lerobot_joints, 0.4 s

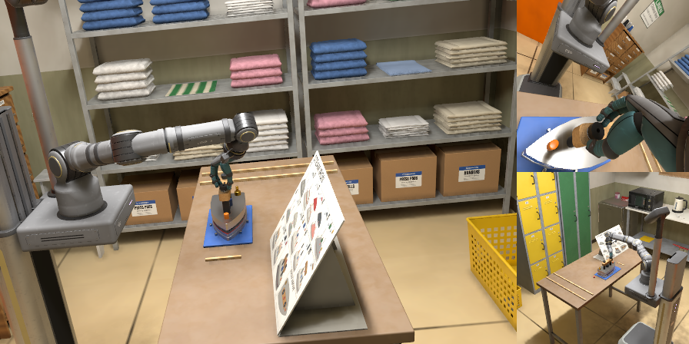R joints 39 74 78 51 -38 111 -119, 505 -40 156, 1 1 -100, -71 70 0, 32, tips 12 17 104, 20 61 105, 5 61 105. Torso joints 577. Base. Camera 641 -1436 728, -2 93 -36, 100 -1 -9
{"j1.pos": 39.1, "j2.pos": 73.8, "j3.pos": 78.2, "j4.pos": 51.0, "j5.pos": -37.5, "j6.pos": 110.8, "j7.pos": -118.5, "grip.pos": 39, "thumb_x.pos": 12.4, "thumb_y.pos": 17.0, "thumb_z.pos": 104.1, "index_x.pos": 19.8, "index_y.pos": 61.4, "index_z.pos": 105.1, "middle_x.pos": 5.5, "middle_y.pos": 61.2, "middle_z.pos": 105.2, "t1.pos": 577.2, "forward.pos": 0.0, "left.pos": 0.0, "turn_left.pos": 0.0}

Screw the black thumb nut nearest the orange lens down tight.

{"j1.pos": 37.9, "j2.pos": 73.9, "j3.pos": 77.8, "j4.pos": 49.7, "j5.pos": -38.0, "j6.pos": 112.0, "j7.pos": -119.5, "grip.pos": 29, "thumb_x.pos": 12.4, "thumb_y.pos": 21.0, "thumb_z.pos": 104.1, "index_x.pos": 19.8, "index_y.pos": 57.4, "index_z.pos": 105.1, "middle_x.pos": 5.5, "middle_y.pos": 56.0, "middle_z.pos": 105.2, "t1.pos": 577.2, "forward.pos": 0.0, "left.pos": 0.0, "turn_left.pos": 0.0}
